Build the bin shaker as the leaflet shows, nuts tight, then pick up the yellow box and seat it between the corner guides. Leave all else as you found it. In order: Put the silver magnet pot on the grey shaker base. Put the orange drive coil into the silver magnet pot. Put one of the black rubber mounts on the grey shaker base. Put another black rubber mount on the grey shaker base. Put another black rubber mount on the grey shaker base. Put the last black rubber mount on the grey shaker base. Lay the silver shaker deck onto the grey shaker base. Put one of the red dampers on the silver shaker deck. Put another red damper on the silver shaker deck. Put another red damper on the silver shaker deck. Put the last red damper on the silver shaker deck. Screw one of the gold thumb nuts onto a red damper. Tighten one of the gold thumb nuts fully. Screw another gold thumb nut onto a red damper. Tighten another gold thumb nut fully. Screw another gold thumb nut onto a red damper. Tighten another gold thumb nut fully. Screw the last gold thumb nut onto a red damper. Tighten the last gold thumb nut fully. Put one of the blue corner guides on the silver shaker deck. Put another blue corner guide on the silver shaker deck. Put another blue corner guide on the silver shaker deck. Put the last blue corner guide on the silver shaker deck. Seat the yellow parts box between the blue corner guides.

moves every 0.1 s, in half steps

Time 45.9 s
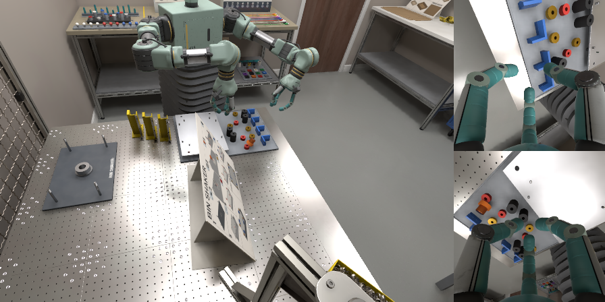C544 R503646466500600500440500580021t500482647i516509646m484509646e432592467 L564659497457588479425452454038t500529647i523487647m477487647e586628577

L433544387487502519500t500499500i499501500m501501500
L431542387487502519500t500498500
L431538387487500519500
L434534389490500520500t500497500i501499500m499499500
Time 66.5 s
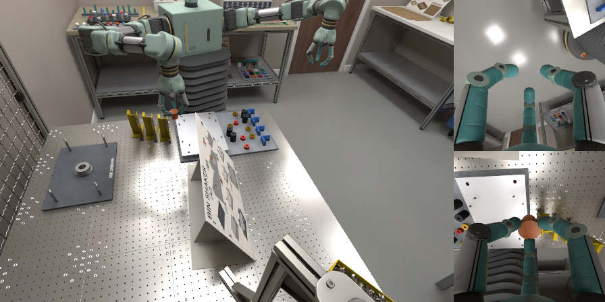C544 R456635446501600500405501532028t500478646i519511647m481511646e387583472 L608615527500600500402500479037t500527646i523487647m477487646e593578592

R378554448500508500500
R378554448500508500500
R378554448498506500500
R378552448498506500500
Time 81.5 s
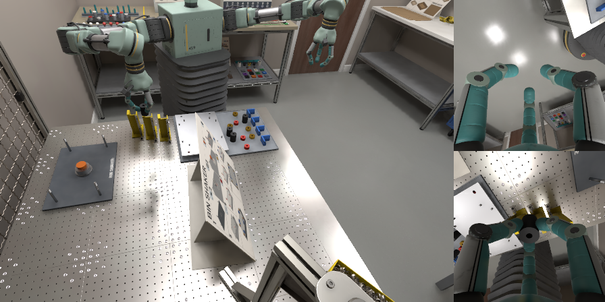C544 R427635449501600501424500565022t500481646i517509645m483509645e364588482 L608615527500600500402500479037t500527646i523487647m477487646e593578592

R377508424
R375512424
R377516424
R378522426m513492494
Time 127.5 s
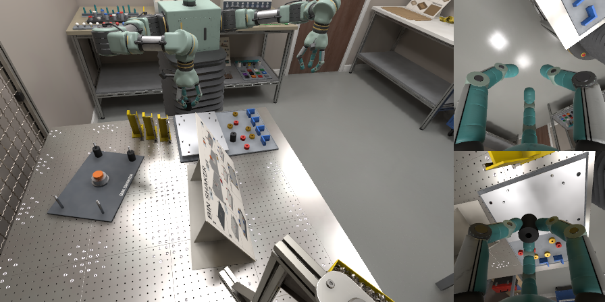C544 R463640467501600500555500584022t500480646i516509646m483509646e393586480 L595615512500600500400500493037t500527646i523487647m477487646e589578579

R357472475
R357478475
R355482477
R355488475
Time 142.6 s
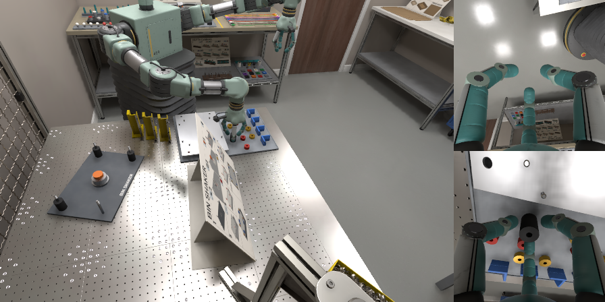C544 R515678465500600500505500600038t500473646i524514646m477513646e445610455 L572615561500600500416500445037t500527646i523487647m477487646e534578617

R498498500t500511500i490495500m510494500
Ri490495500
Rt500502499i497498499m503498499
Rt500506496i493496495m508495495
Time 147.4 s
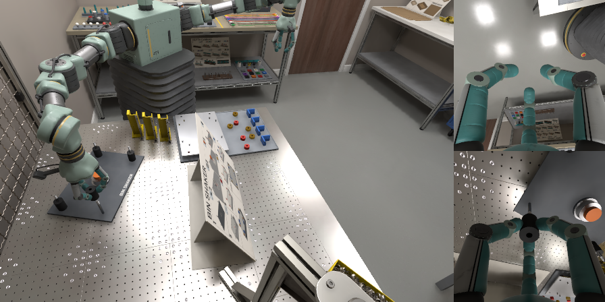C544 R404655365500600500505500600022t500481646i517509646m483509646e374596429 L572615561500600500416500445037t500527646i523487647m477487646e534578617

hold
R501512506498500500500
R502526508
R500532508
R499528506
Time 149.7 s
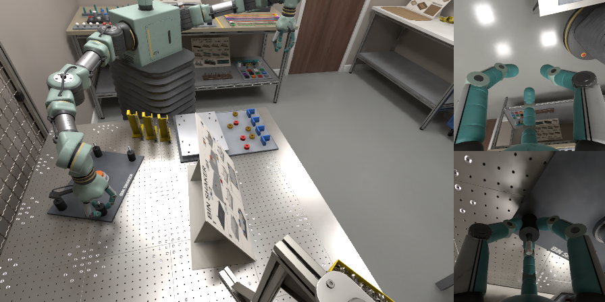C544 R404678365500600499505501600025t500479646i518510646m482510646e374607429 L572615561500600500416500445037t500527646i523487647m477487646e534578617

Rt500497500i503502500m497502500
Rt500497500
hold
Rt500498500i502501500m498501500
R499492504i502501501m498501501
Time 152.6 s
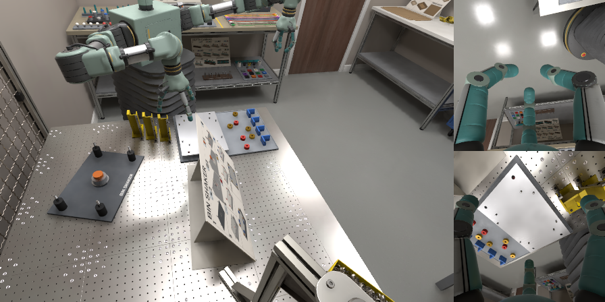C544 R462638458510599500444506583142t500418647i571541646m429541646e392587430 L572615561500600500416500445037t500527646i523487647m477487646e534578616

R568526621502476498500
R565548614502476498500
R553576594503480495500
R540598572503484495500e573560520
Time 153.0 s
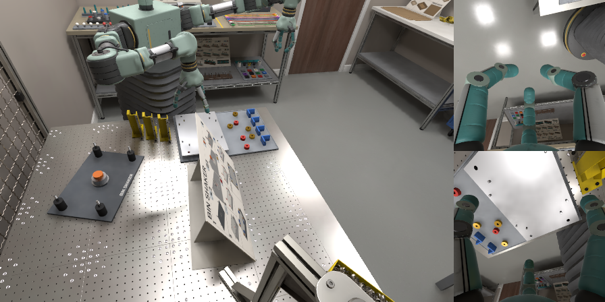C544 R474645477511599501434506575142t500418647i571541646m429541646e411590434 L572615561500600500416500445037t500527646i523487647m477487646e534578617

R523598544502490498500
R510580522
R502550510
hold
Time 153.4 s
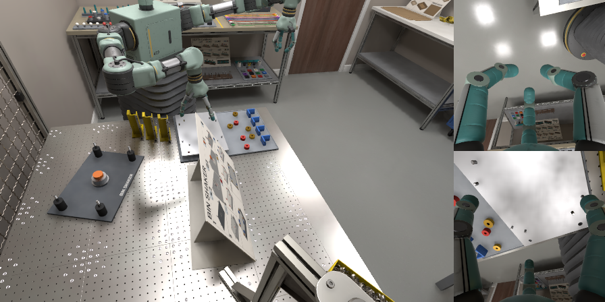C544 R477660482512599503430506572142t500418647i571541646m429541646e417598435 L572615561500600500416500445037t500527646i523487647m477487646e534578617

hold
hold
hold
R480510494
R461524487
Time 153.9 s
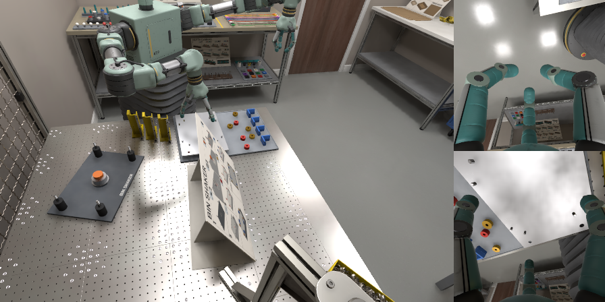C544 R477661482512599503430507572142t500418647i571541646m429541646e416599435 L572615561500600500416500445037t500527646i523487647m477487646e534578617

R444546482502500500500
R441560481
R457566486
R474564491
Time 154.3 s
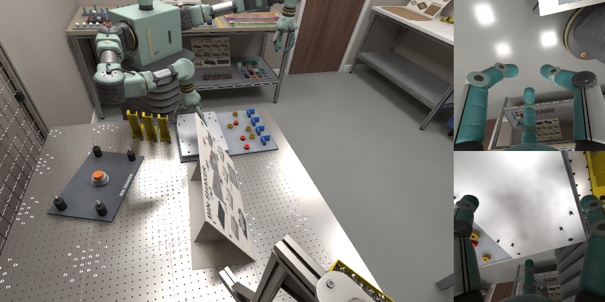C544 R469670479512599503430506572142t500418647i571541646m429541646e408605432 L572615561500600500416500445037t500527646i523487647m477487646e534578617

R489554498
R496540501
R502524502
R505510503
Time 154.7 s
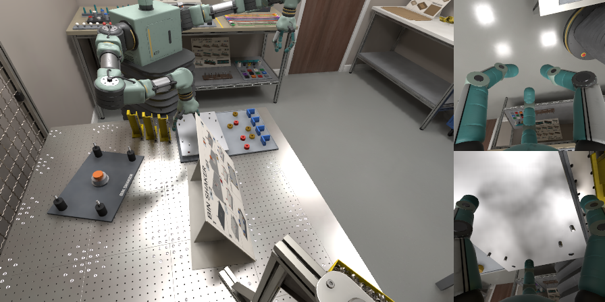C544 R468677479512599503430506572142t500418647i571541646m429541646e407610432 L572615561500600500416500445037t500527646i523487647m477487646e534578617

R509502502
R513498506
R520496506
R526496509
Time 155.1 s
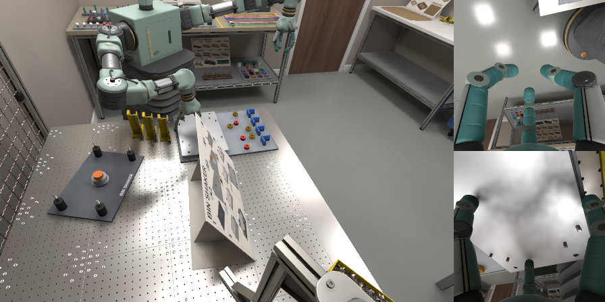C544 R469678480512599503430506572142t500418647i572541646m429541646e409611433 L572615561500600500416500445037t500527646i523487647m477487646e534578617

R532496510
R537496511500500498500i496498502
R537496511i495497503
R537498511i495497503
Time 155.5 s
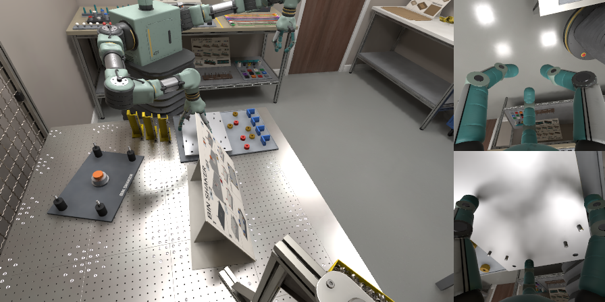C544 R476678481512599503431506572142t500418647i574543645m429541646e414611435 L572615561500600500416500445037t500527646i523487647m477487646e534578617

R537498511i494496503
R536498509
R534496510i494496503
R532496508
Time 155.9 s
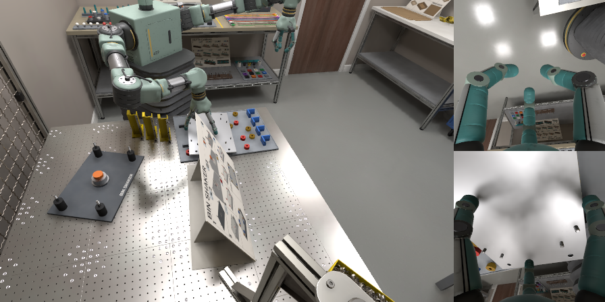C544 R482678483512599503431506572142t500418647i572542646m429541646e420611437 L572615561500600500416500445037t500527646i523487647m477487646e534578617

R526498509i495496502
R520498506
R513498506
R509498502
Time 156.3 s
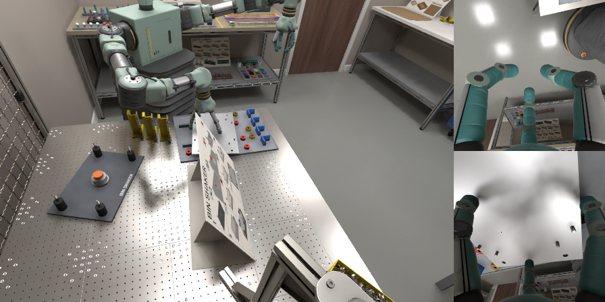C544 R486678484512599503431506572142t500418647i570541647m429541646e424611439 L572615561500600500416500445037t500527646i523487647m477487646e534578617

hold
Ri498497501
hold
hold
R492494500 L487500498500492502500t500509500i508496500m492496500
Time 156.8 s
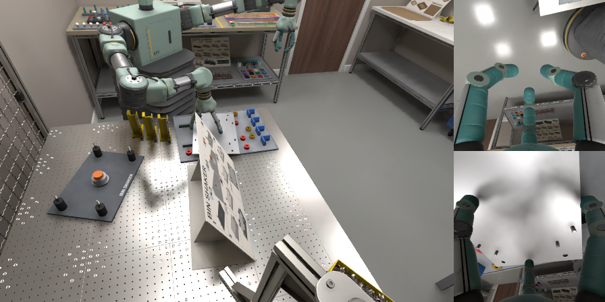C544 R487678484512599503431506572142t500418647i570541647m429541646e424611439 L572615561500600500416500445037t500527646i523487647m477487646e534578617

R486488501i498497501 L477504496499484506500t500517500i515491500m485491500
R492472510500496498500 L464516495498472511500t500524500i521488500m479488500
R503458526497490494500i500499501 L456530492499464515500t500520500i518489500m482489500e505524505
R524450559496480489500i502502499 L451546491497458517500
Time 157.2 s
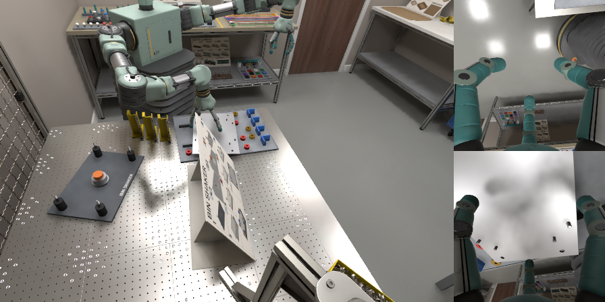C544 R486675485514599503429508570142t500418647i569538648m429541646e424609439 L567617560495600499424495435083t500550647i542476647m458476647e534581618

R539450588495472483500t500504499i497500499m504498500 L449558491495454517500m495497500
R552460612495466476500t500512499i491496499m511494500 L450570493493454516500m498499500
R558470621495462474500i491495499m511494500 L450576493493454516500
R559480627497460474500t500510500i491495500m510494500 L452582493493454516500
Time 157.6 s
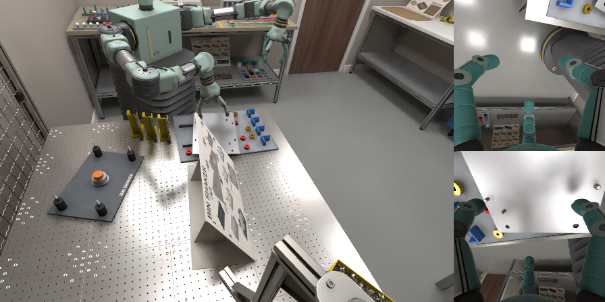C544 R495668501524597503419518556126t500429646i561535647m439535647e435606446 L559629559487599494444487418093t500555646i547472647m453473647e536591622

R561484625499460474500t500507500i490494500m510494500 L449584491491454516500
R560490623501462473500t500506500i490494500m510494500 L449586491491454516500
R557492617501464473500t500505500i491495500m504498500 L450586493489454514500
R548496599502468477500t500506500i496498500m504498500e549512556 L450586493489454514500
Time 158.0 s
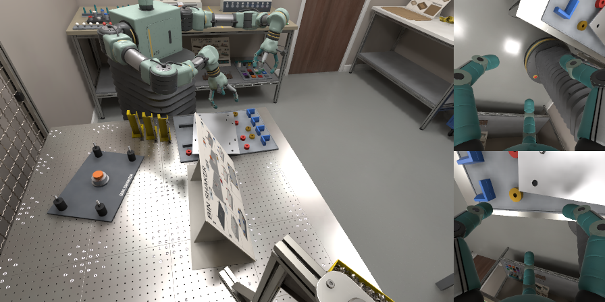C544 R506666522537593509413531537103t500437647i550529647m449529647e448608457 L551643557481597484469479407094t500555646i547472647m453472647e535606628

R535496575503476483500t500508500i498499500m503498500 L450584493486454513500
R519498543t500499500i496498500m505497500 L447580492486454513500e473592540
R508496519501494496500t500503501i489494500m511494500 L447576492486454511500e469586541
Rt500503500i500500499m501500500 L447568492486456511500e465580541
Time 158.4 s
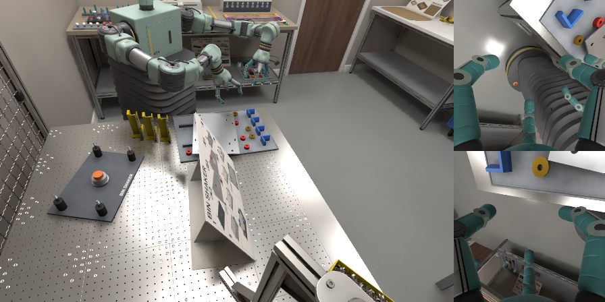C544 R511666532542590514411537528092t500441647i544526647m455526647e453609462 L543657556479594472496470405094t500555646i547472647m453472647e531621636

Rt500507500i496498500m504498500 L450558493485456509500e463570542
R496498501t500502500i505503500m495503500 L458542494487464507500
L467526496491472506500
Rt500499500 L479512498494484503500
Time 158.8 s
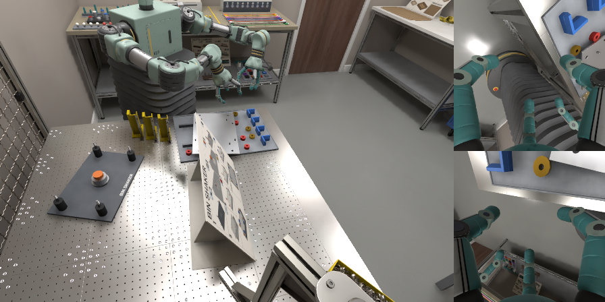C544 R511666532542590514411537528091t500446647i546527647m454527647e453609462 L536666555482590461518464408094t500555646i547472647m453472647e526630642

hold
hold
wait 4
L498496500
hold
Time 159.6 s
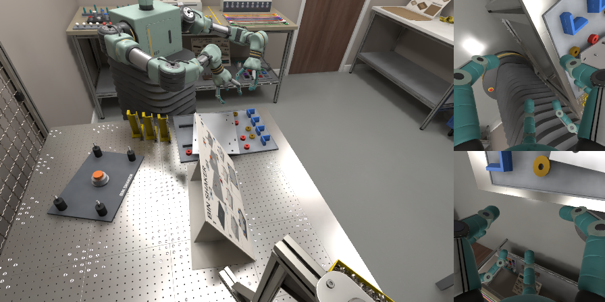C544 R511666532542590514411537528093t500445647i547527647m452528647e453609462 L535666555483590459521463410094t500555646i547472647m453472647e525631643

hold
B500500497
B500502488
B500504475
B500507462
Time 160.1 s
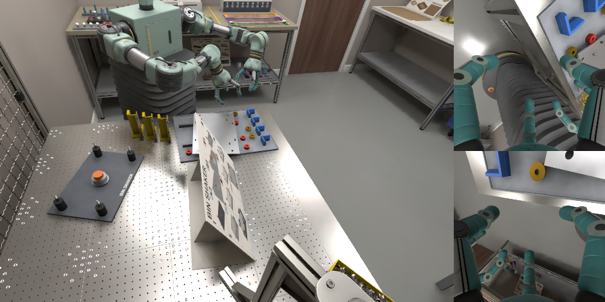C544 R510666529542590512412537531093t500445647i547527647m452528647e449609461 L535666551482590460518463409094t500555646i547472647m453472647e528631640

B500509451
B501511440
L498498500 B501512432
B501513426
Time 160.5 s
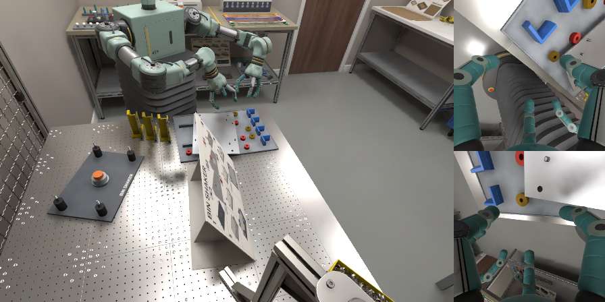C544 R506666518544590506418537543093t500445647i547527647m452528647e434609459 L534666536476590463505463407094t500555646i547472647m453472647e541631622

B501513422
B501513420
B501513421
B500513425
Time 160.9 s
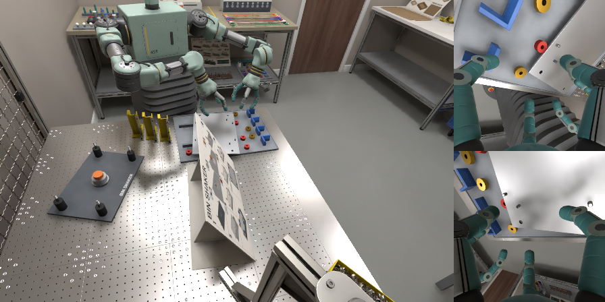C544 R495666500544590496429537560093t500445647i547527647m452528647e412609460 L527667512468590469484463408094t500555646i547472647m453472647e553631594

B500512431
B500510439
B501509449
B501507461
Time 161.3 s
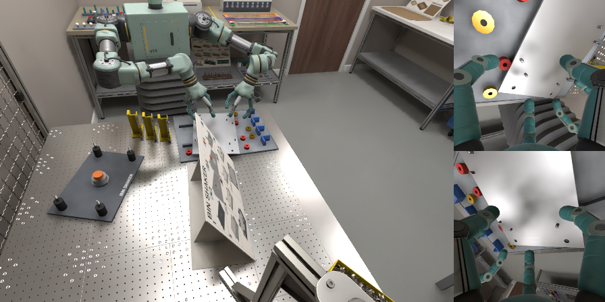C544 R482666487542590487443537574093t500445647i547527647m452528647e395609464 L515667492463590477466463414094t500555646i547472647m453472647e557631571

B500505473
B500502486
hold
hold
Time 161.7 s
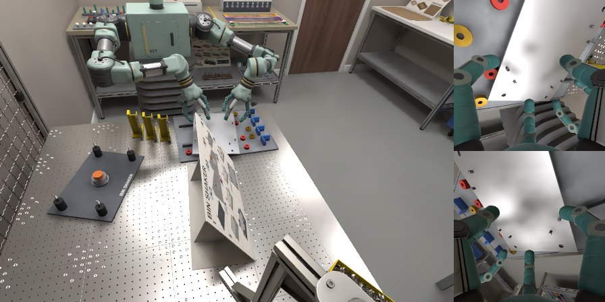C544 R479666484542590485447537576093t500445647i547527647m452528647e390609465 L512666487462590479461463416094t500555646i547472647m453472647e558631564

hold
R493514495500502500500 L493512493500502500500
R488532490500504500500 L487528484
R488548488 L485544485
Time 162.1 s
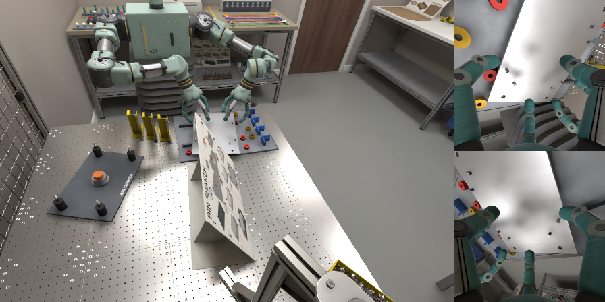C544 R478668484541590485448537577093t500445647i547527647m452528647e389610465 L511668486461590479461463416094t500555646i547472647m453472647e557632563

R491552494 L488550490
R496544499 L493546497
R498534502 L496536501
R505518503 L490518502
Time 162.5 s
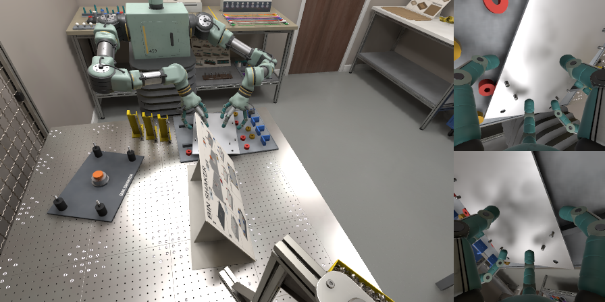C544 R477676483541590485448537577093t500445647i547527647m452528647e388616466 L510676485461590479461463416094t500555646i547472647m453472647e556636563

R513508504 L482508501
R517500503 L477500498
R519498502 L475498499
R519496502 L475498499500502500500
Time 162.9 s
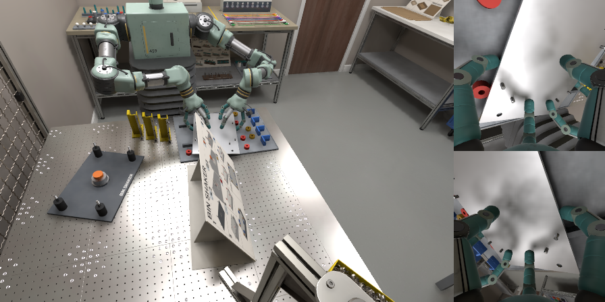C544 R480678483541590485449537577094t500445647i548528647m452528647e391617467 L508678485462590479460463416094t500555646i548472647m453472647e555638562

R519496502 L478498500
Li498501500
Ri495497501 L488500500i496503500
Ri493495501 Li494504500
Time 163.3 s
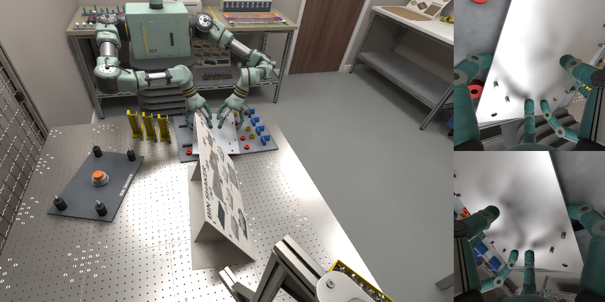C544 R482677483540590484448536577098t500445647i553531646m452528647e393617467 L506677485463590479460464416098t500555646i553469646m453472647e555638561

R502498502i491494501 L492498502i493505501
R502496502i490494501 L492496502i492506501
R502492502i489493501 L492492502i491507501
R503488504i488492501 L492488502i489507501
R503482504i487491501 L492484502i488508501
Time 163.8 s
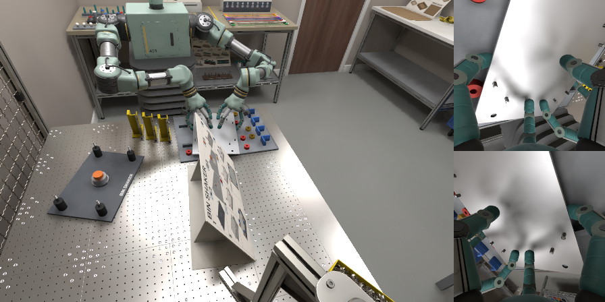C544 R482677483540590485448536578098t500445647i553531646m452528647e393617467 L505677485462590479460464416098t500555646i553469646m453472647e555638560

R501476504i487491501 L494478501i488508501
R501474504i486491501 L493476503i487509501
Ri485490500 L492480502i485510500
Ri484489500 L492486502i484511500
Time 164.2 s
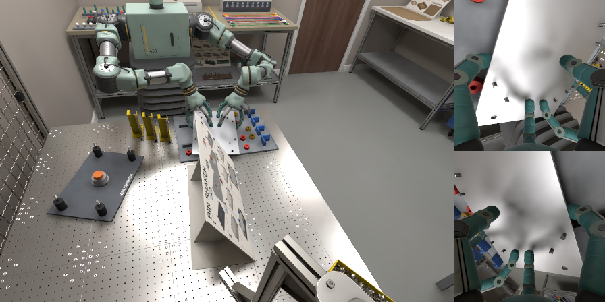C544 R482675483541590485449537578097t500445647i552531647m452527647e393615467 L505675485461590480460464416098t500555646i553469646m452473646e555637560

R502490502 Li484512500
Ri483488499 Li483512500
Ri482487499m501501500 Li482513499
Li481513499
Ri482487499 Li481514499
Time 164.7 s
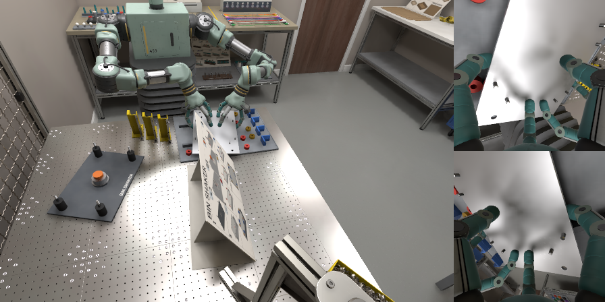C544 R482674483541590485449536578097t500445647i551530646m452527646e392615467 L506674485461590480460464416097t500555646i552470646m452473646e555636560

Ri481486499 L492492502i480514499
R501482504i480486498 L489484504498500498500m500498500
R496470509m501502500 L483470509i479514498
R488448512498496498500i479486498m502502500 L476450515498498498500i479514498m501498501
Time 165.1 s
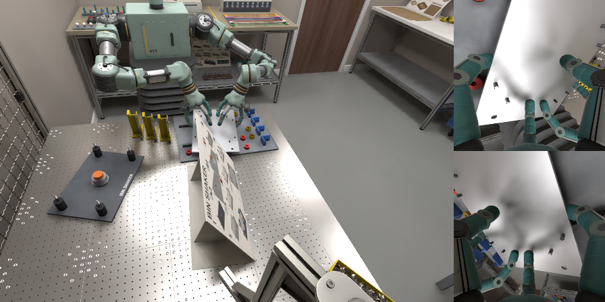C544 R482673483541590485449536578096t500445647i550529646m451527646e392614466 L505673485462590479461464416097t500555646i551471646m452473646e555636560

R485428515498494498500m502502500 L471430518i478514498
R483412516i479486498 L469414520498496500500i478514498
R483402518498494500500m502502500 L467404521i478515498
R485398517498494500500 L469400520498498500500m502497500
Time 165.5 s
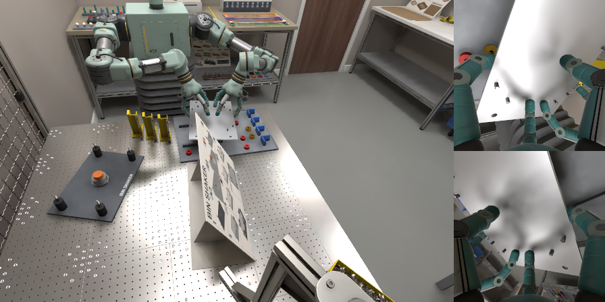C544 R478660486542590486447536577092t500445647i545526646m453528646e390606465 L502660488462590478463463415095t500555646i549473646m451473647e557631559

R485398517498494500500i482488498m502501501 L469400520500498498500m503498500
R485400515498494500500 L471398520500496498500i480513497e501462465
R483400516498494500500i487491499 L469400520i481512497
R481404518498494500500i488492500 L469402520498498500500i481511497
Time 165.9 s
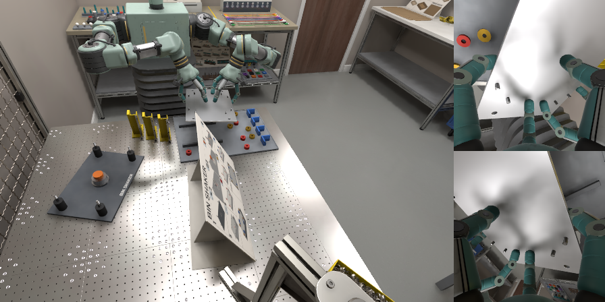C544 R475644488542590488445536575090t500445647i543524646m453529647e387596465 L498644491463590477465463414093t500555646i546475646m452472647e557625555

R481410518498494500500i489492500 L468410523500498500500m503499500
R481426518i490493500m501500500 L472426522500496498500i483510498
R483444518498496500500i490493500m501500500 L471446520i484509498
R486466513i491494500m501499500 L478466514498498498500i486508499m502500499
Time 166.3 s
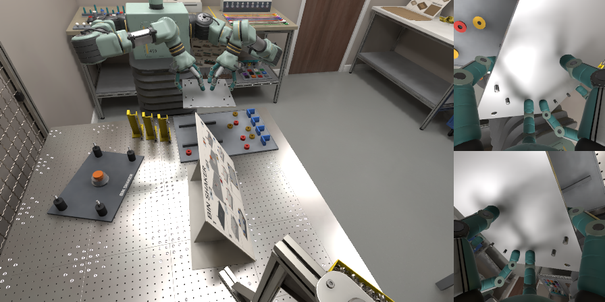C544 R472634491543590489443537574091t500445647i544525646m453529647e385588465 L495634494463590476467464413091t500555646i543476646m452471647e557619550

Ri492495500 Li487507499
Ri492495500 Li488506500m502501500
R501492504m501498500 Li489506500
Ri493495500 Li490506500
